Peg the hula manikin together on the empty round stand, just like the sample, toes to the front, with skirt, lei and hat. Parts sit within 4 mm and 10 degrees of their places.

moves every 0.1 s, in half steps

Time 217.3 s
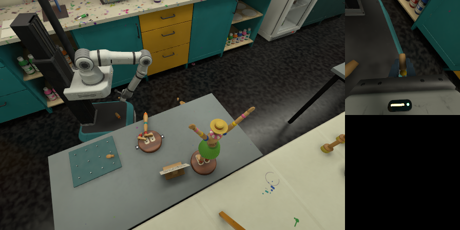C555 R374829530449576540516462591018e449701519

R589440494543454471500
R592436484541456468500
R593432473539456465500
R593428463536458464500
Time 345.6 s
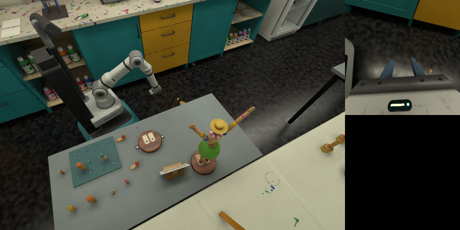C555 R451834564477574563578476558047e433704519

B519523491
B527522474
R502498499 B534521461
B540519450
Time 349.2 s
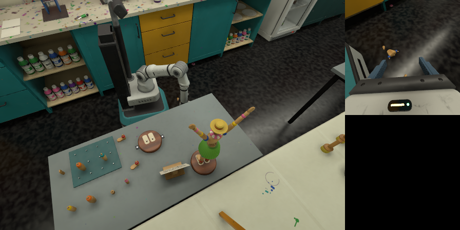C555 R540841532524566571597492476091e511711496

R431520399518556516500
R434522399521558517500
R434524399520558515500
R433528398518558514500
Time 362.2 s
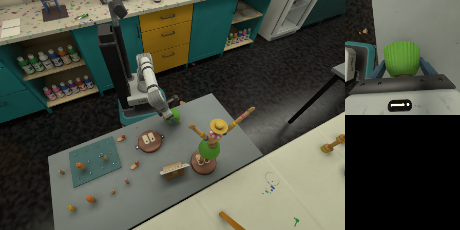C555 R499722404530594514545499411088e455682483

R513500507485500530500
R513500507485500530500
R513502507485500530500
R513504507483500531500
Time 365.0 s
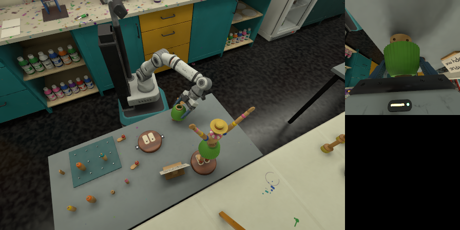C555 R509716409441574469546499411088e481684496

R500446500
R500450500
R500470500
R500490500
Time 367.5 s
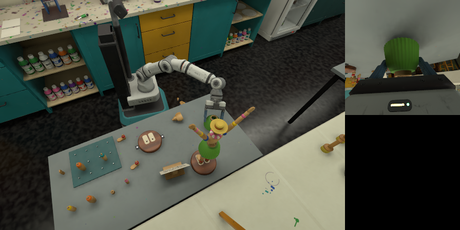C555 R562723396493574433599500490085e496695495

hold
hold
R500508500
R500516500500500497500
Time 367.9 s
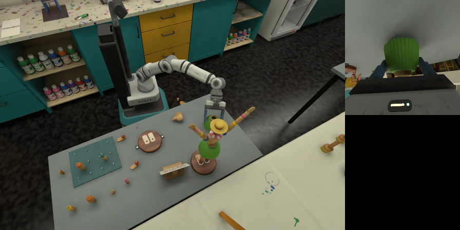C555 R562724396493574433599500489085e496695494

R500516500
R497510500
R500508500
hold
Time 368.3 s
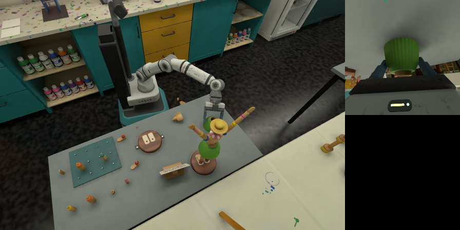C555 R561726396494574433599499489085e495694495

R500502500
R498502501
hold
R500502500
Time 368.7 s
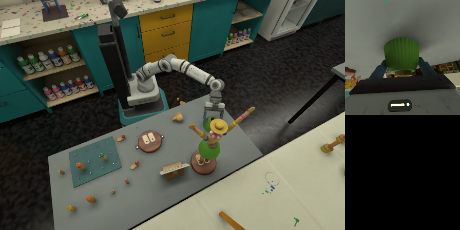C555 R561727396494574433599499490085e495693495

hold
hold
R500502500502500499525
hold
hold
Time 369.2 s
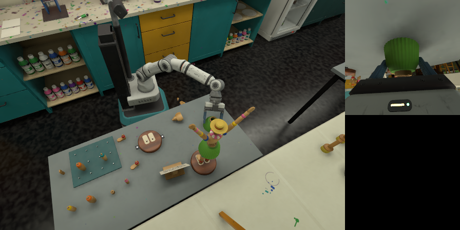C555 R561727396494574433599499489085e495694495

hold
hold
hold
R499498498500500500500
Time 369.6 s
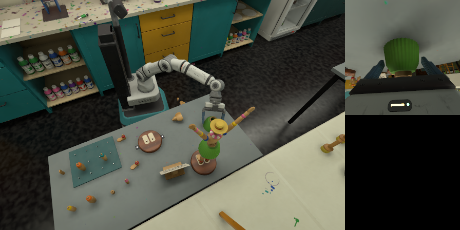C555 R561727396494574434599499489108e495694495

hold
hold
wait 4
R502482516500500500479
R503462533
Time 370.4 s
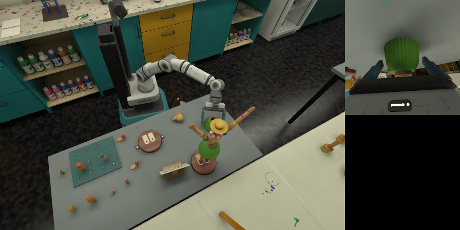C555 R562726397494574434599499489110e495693495

R503448546
R500446548505502496500
R482448542515510486500
R463458531524518476500
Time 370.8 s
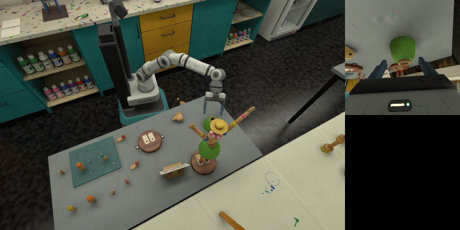C555 R560714407495578437599495486089e492688500

R443472522534522469500
R432482517541526465500
R427490514547526463500
R430498511550526463500
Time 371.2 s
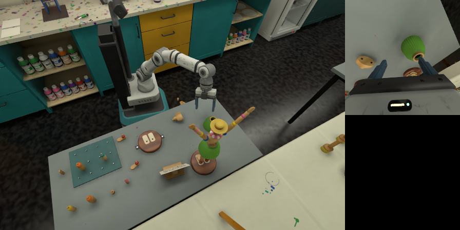C555 R547710411508592462591478465089e481682498

R425502508549526465500
R427508507550526466500
R424510504553526467500
R426512499553526467500
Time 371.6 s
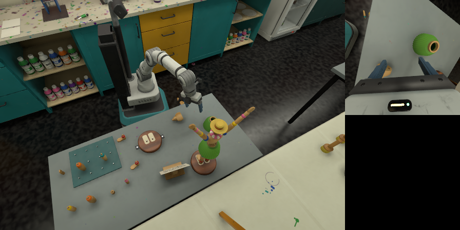C555 R533711412526596490577473442089e468679493

R424512496550526466500
R423514492550524466500
R422516488551524465500
R421518483549524465500
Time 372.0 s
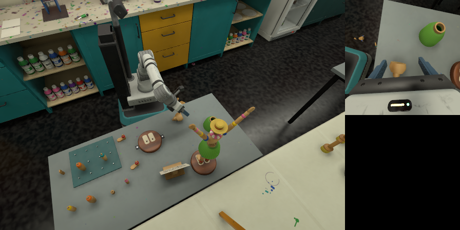C555 R517714411550585518558482421089e456679487

R424520481544524466500
R433524479539522469500
R455530484530516477500
R477528493518510484500
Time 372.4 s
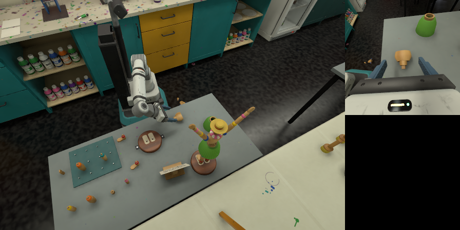C555 R500720407574560531540498408089e446682481

R490520497
hold
R500500500501500502500
hold
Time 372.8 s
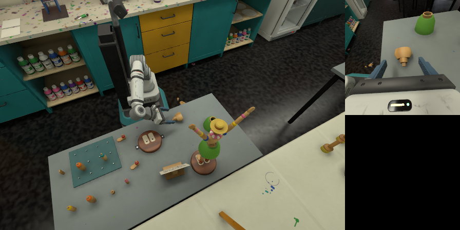C555 R499722406577556531538499407089e445683480

R500500500500500500500
R504502502
R516512505500498500500
R532524508
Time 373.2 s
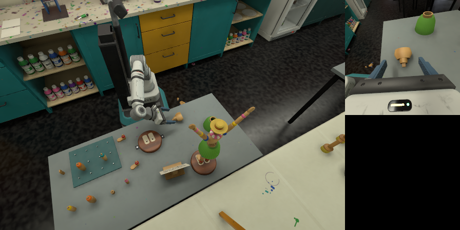C555 R501723407577556532538500408089e445683480

R537528512
R535526516
R532524515
R531522514
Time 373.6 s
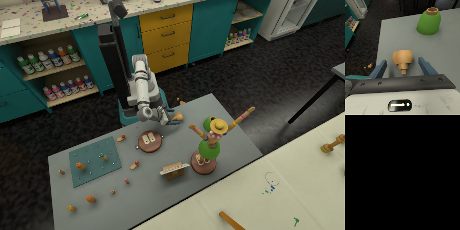C555 R507729409576556532539500408089e448682481

R527518512
R522516508
R514510505
hold
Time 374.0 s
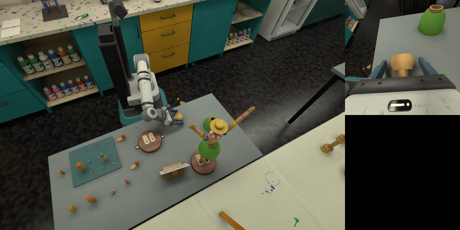C555 R513733412576556532539500408089e450682482

hold
R498498501500500500460
R498498501500500500460
R500500500500500500460
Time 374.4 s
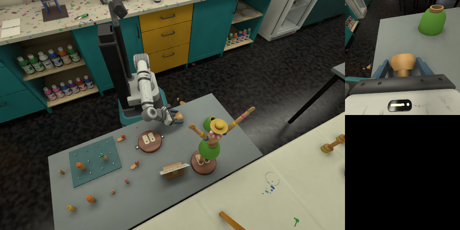C555 R513732412576556532539500408076e450682482

R500500500500500500460
R500500500500500500460
R500500500500500500490
R500500500500500500490
R500500500500500500490
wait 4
R500478500
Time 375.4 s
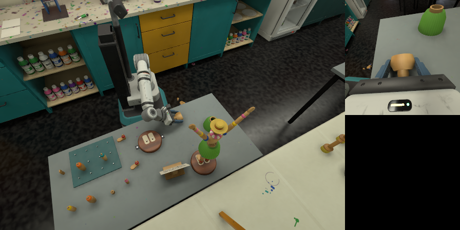C555 R513733412576556532539500408064e450682482

R502458499497500500500
R502454493487498503500
R505464484477498503500
R507476477464496506500
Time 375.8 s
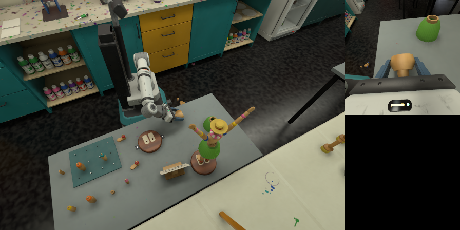C555 R513724410575560528540492409064e450680484

R508486471453494509500
R509490465444490513500
R505490461441488516500
R502494460440484517500
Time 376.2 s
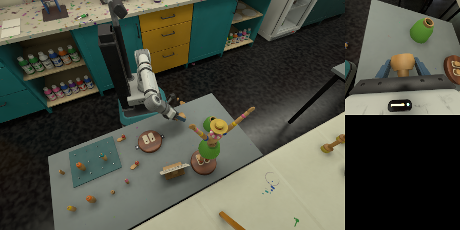C555 R515722403568573506548462421064e452677489

R499496463439480520500
R496498462440478524500
R494498464441476526500
R496498465444472526500
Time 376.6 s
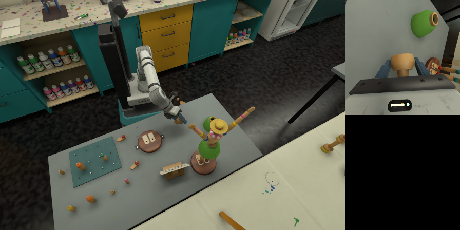C555 R514721394556581482567443453064e454675494

R494500467445470527500
R493502468448470531500
R491502469449468532500
R494504469452468533500
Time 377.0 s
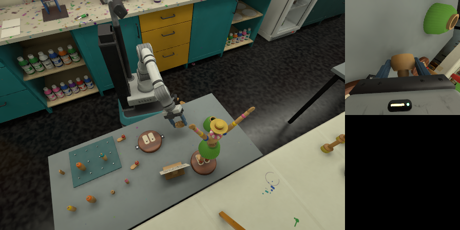C555 R513721388546581464584447488064e455673497

R494506469453466534500
R494506469454466536500
R495506468456468534500
R498506471461470531500
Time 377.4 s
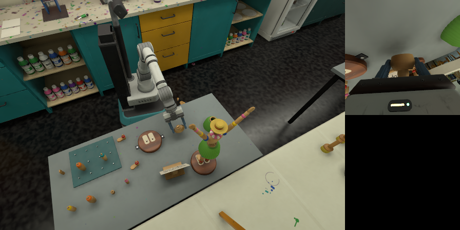C555 R512723380536575445593477530064e456672499

R496506472467476526500
R498514478474484518500
R499518486481490512500
R499512493491494505500
